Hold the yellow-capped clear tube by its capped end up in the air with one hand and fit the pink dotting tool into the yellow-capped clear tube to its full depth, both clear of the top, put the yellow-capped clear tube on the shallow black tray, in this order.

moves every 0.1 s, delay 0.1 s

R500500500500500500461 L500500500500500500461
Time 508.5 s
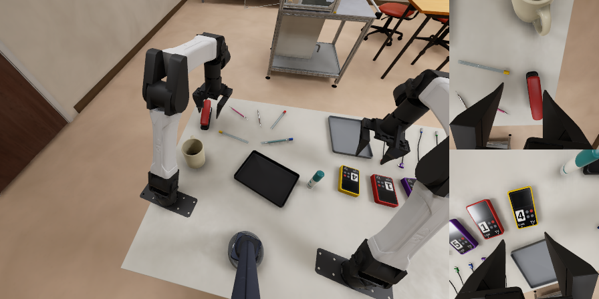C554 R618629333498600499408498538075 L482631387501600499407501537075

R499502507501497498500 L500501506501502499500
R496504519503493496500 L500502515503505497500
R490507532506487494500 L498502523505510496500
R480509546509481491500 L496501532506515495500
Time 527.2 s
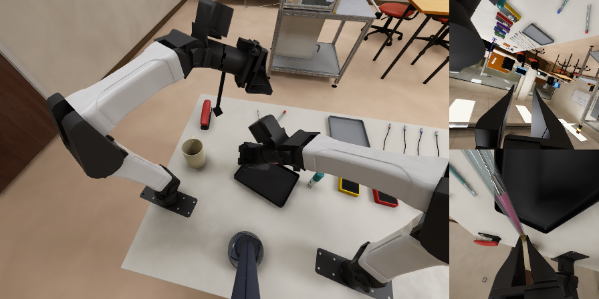C554 R519636337454578542488542410010 L528574355595530508485520597036

R492516502482512526500
R492517501482511524500
R494524499481510520500
R495533497481508515500
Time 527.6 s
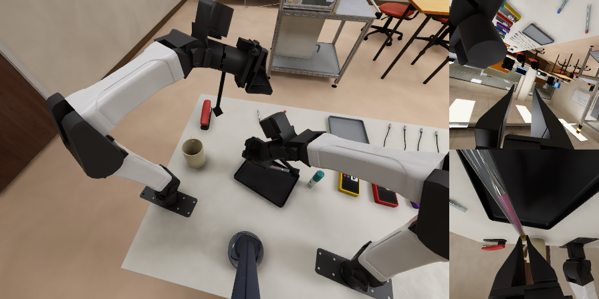C554 R519639339442573538469523408010 L528574355595530508485520597036

R496540495482506510500
R498543492484504505500
R499539491486502502500
R499531491489501501500
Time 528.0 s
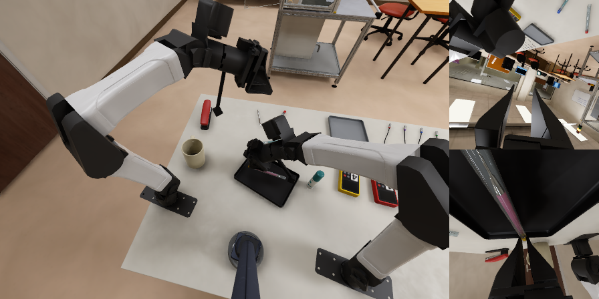C554 R519649338440574530464508407010 L528574355595530508485520597036

R499521494
R499516495
hold
hold
R499507499498500500512
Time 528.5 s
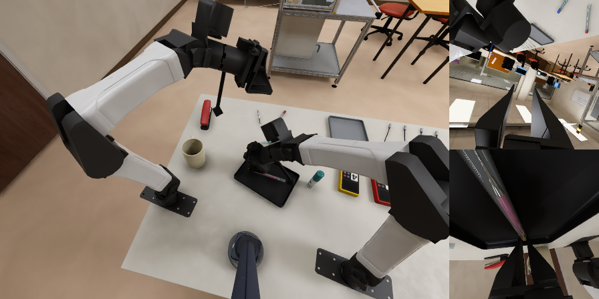C554 R519650338440575529464506407010 L528574355595530508485520597036

R499500503500500501526
R499499503501500501500
R499497504
hold
R499496504
R498487505504500503500
R497475507506500504500
R496459508510500507500
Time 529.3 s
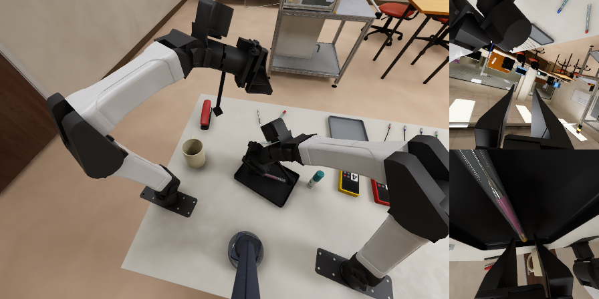C554 R519651338440575529464506407036 L528574355595530508485520597036

R496442508514500510500
R496428508517500512500
R498424505518500513500
R499435502515500511500
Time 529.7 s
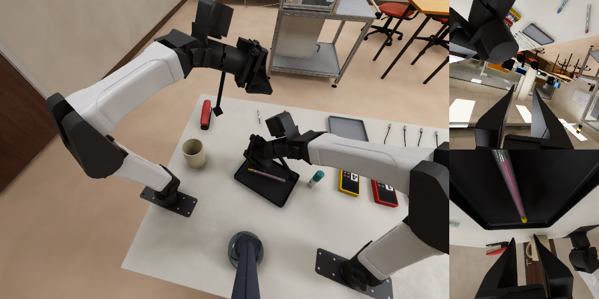C554 R518635340435566538463515409036 L528574355595530508485520597036

R500451500511500508500
R501471499
R501485498503500503500
hold
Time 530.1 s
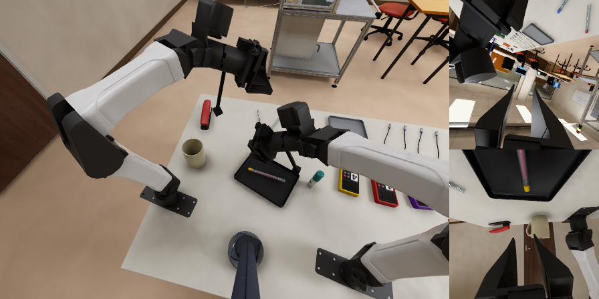C554 R518624340431558543461521410036 L528574355595530508485520597036

hold
hold
hold
hold
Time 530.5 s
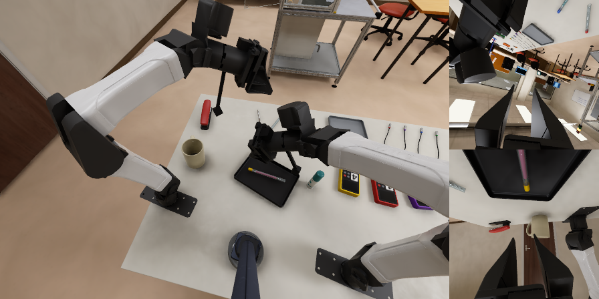C554 R518624340431558543461521410036 L528574355595530508485520597036

hold
hold
hold
hold
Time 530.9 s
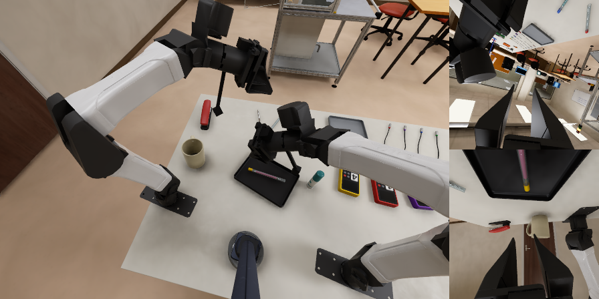C554 R518624340431558543461521410036 L528574355595530508485520597036

done
